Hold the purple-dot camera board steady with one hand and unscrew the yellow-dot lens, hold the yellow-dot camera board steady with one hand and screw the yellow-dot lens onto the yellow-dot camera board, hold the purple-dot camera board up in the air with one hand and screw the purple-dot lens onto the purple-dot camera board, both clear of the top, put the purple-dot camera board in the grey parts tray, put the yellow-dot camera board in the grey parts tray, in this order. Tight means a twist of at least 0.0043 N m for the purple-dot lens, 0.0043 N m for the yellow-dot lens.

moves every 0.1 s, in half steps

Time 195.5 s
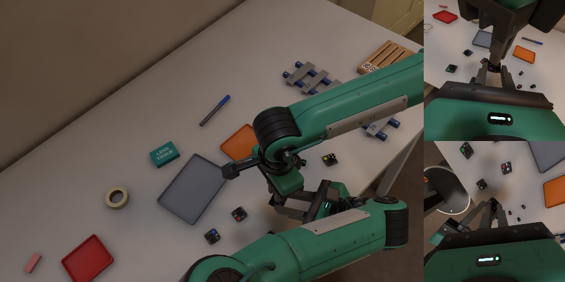C555 R512687338500600499464501593013e602615354 L514691336423546544549500587031e487621269

R500498497500624497496
R501498496499622499509e495480493
R501500496500622497500
R501500496498622496500
R500500494498622496500
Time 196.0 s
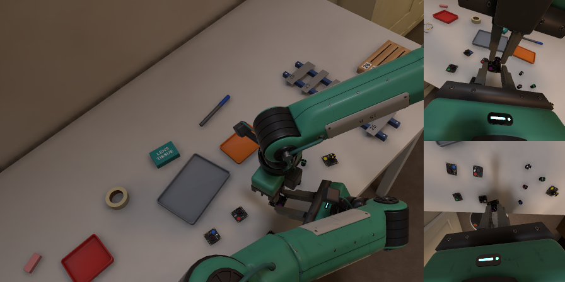C555 R512687338499600499568502574013e601609352 L514691335423546544549500587031e487621269

R501500496500622497500e489476488
R501498496500624497500
R500498494499622499500
R500498494497622497500
R498500496498624496500e485472481
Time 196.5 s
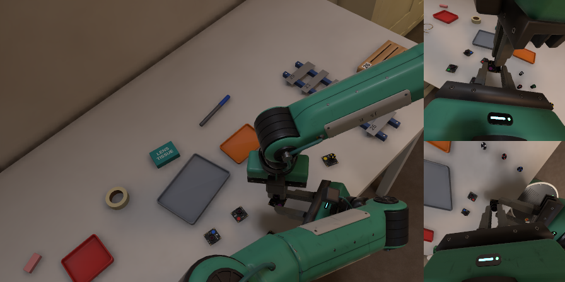C555 R512687338499600498596500472014e600602349 L513691335423546544549500587031e487621269

R500500497498616496500
R498498496499574499500
R501498496500520500510
R501498496501454501504
R500498497500404503500
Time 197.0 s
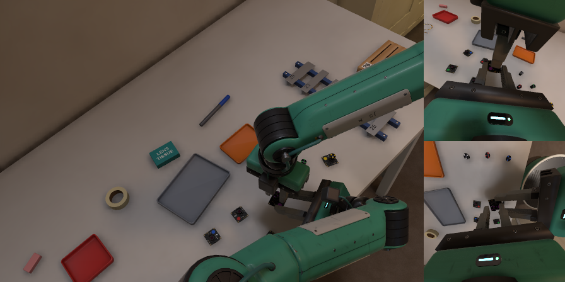C555 R512687338499600499588500453017e599599347 L513691336423546544549500587031e487621269

R499498499500382503500
R501496499500378503500
R501496499502378504500e502530513
R500498497502376504500
R500498497502376504500
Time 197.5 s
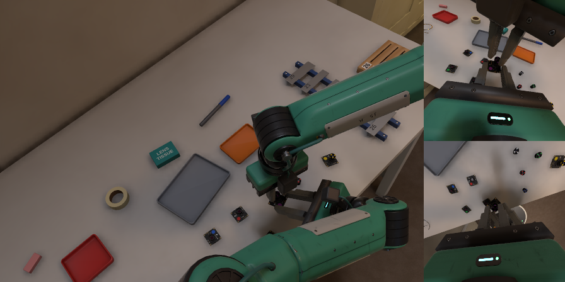C555 R512686338499600498581502558018e601607351 L514691336423546544549500587031e487621269

R500498497502378504500e501524508
R501498499503378503500
R500498497503376503500
R500500497500378503500
R500498497500378503500
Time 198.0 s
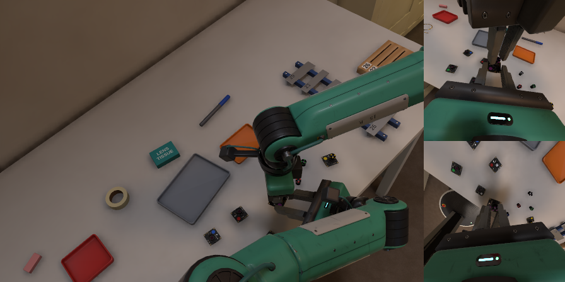C555 R512687338499600498484502599017e602613354 L513691336423546544549500587031e487621269

R500500497500378503500e500522506
R500500497502378504500
R501500499502378504500
R501498499501384501500
R500498497501428501500
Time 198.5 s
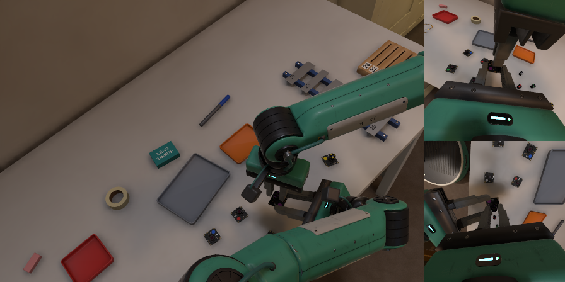C555 R512687338499600499409500542017e603618355 L514691336423546544549500587031e487621269

R498498496500480500497
R500498497500544500496e496490496
R501498499500594497500
R500498497500618497497
R500498497500624497500
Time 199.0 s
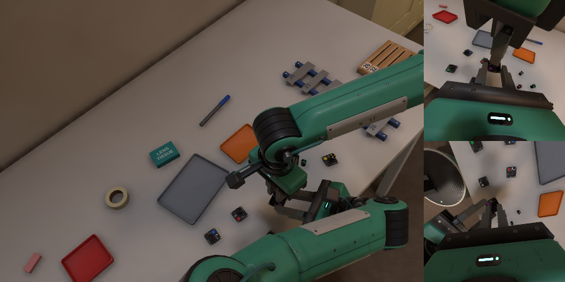C555 R512687338499600499444501583013e602616354 L513691336423546544549500587031e487621269

R500498497500624497496e495480493
R503498497500622497509
R501498496500622497500
R501498496497624497500
R501498496497624497500e492478491
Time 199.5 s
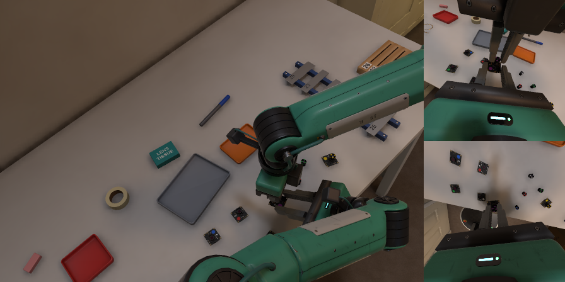C555 R512687338499600499540502592013e602611353 L514691335423546544549500587031e487621269

R501498496498622496500
R500498494498620496500
R500498494500622497500
R500498494500624497500
R500498494498622496500e488472484
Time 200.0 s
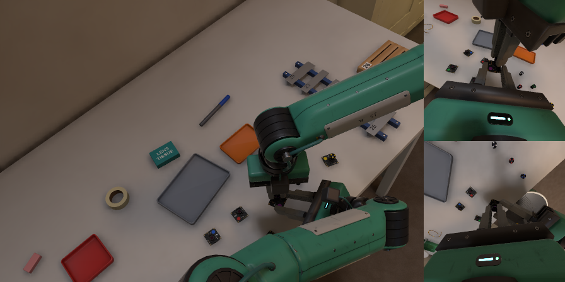C555 R512687338499600499600501493014e601604350 L513691335422546544549500587031e487621269

R500498494497622497500
R498498496499614499500
R500500497499574499500
hold
R500498497500504500500
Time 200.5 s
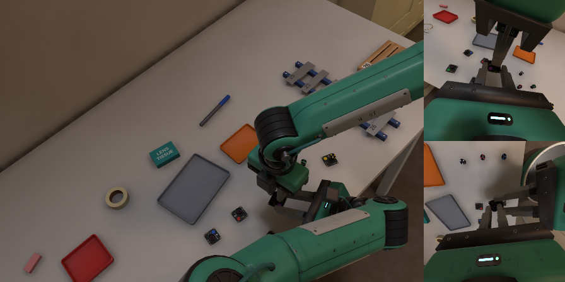C555 R512687338499600498575500434013e599598347 L513691336423546544549500587031e487621269

R500498494
R500498494
R500498494500492500510
R500498497500452500504
R500498497500410503500
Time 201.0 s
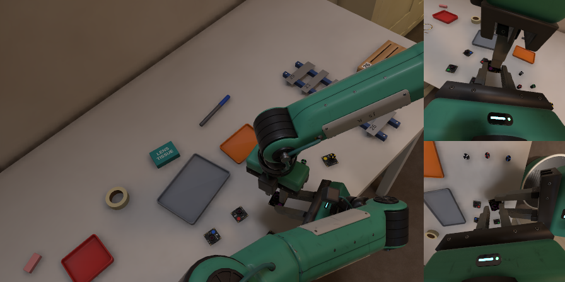C555 R512687338499600499588500452017e599599347 L513691336423546544549500587031e487621269

R501498499500388503500
R501498499502386504500e502528513
R500496497502386504500
R500496497500386503500
R500498497501384501500
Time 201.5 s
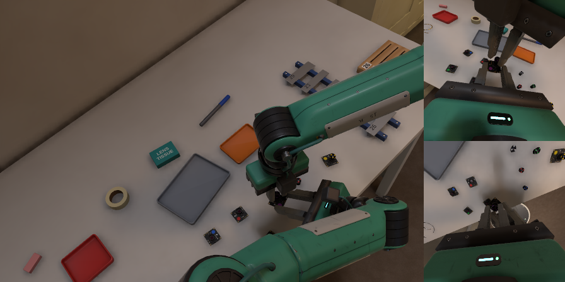C555 R512687338499600498591502542017e601606351 L514691336423546544549500587031e487621269

R501500499503384503500
R500500497502384504500e501526508
R500498497500386503500
R500498497500386503500
R500500497502384504500e500522506
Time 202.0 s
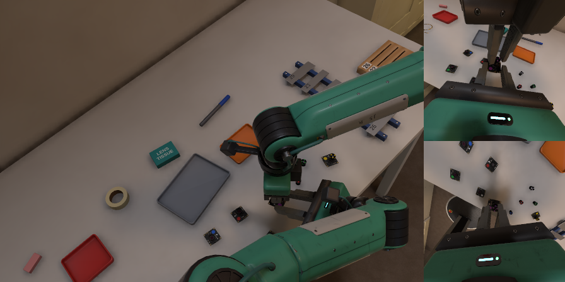C555 R512687338499600498499502600017e602613354 L513691336423546544549500587031e487621269

R500500497502384504500
R501498499501384501500
R501500499501384501500
R500500497500392503500e499518504
R500498497500432503500
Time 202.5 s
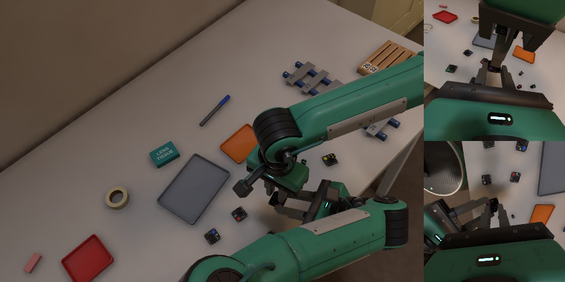C555 R512687338499600498415500553017e603618355 L513691336423546544549500587031e487621269

R500498497501482501497
R500500497500542500496
R500498497500590497500
R501498499498612496497
R500498497498616496500e491482492
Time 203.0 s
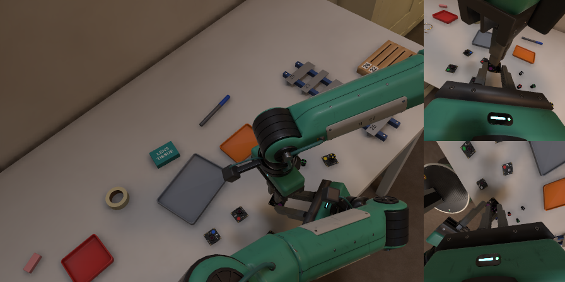C555 R512687338499600498459501591013e602616355 L514691336423546544549500587031e487621269

R500498497500614497500
R500498497500616497496
R501498496500616497509
R501498496500608497500
R501500496499568499500e494488495
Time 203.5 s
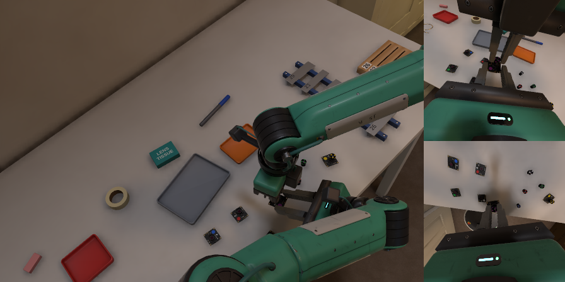C555 R512687338499600499554501584013e602611353 L514691335423546544549500587031e487621269

R501498496500518500510
R501498496500458500504
R500498497501412501497
R500498497500388503500
R500496497500384503500
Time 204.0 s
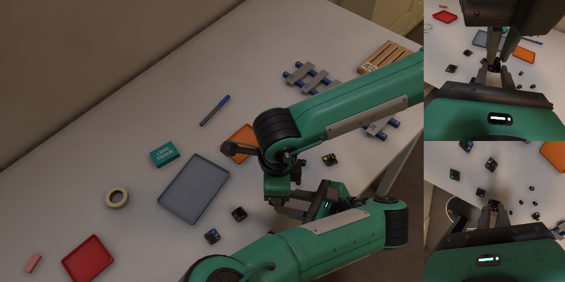C555 R512687338499600498499502600020e602613354 L513691336423546544549500587031e487621269

R501498499500384503497e499520504
R501498499502384504500
R500500497502384504500
R500500497501392501500
R499498499501430501500
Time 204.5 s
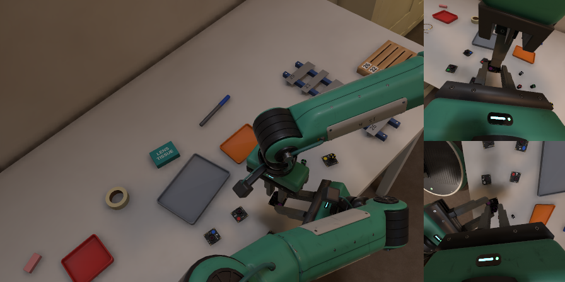C555 R512687338500600499415500553017e603618355 L514691336423546544549500587031e487621269

R500498497500482500497
R500498497500542500496e497492497
R500498497499590499500
R500498497500612497500
R501498499498614496500
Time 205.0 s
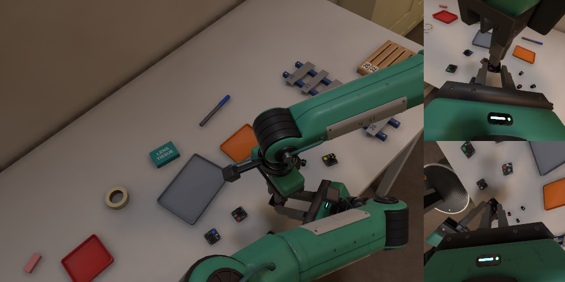C555 R512687338499600499459501591014e602616355 L514691336423546544549500587031e487621269

R501498499500614497500e495480493
R501498496500616497500
R501498496500616497500
R501498496500608497500
R500498497499568499500
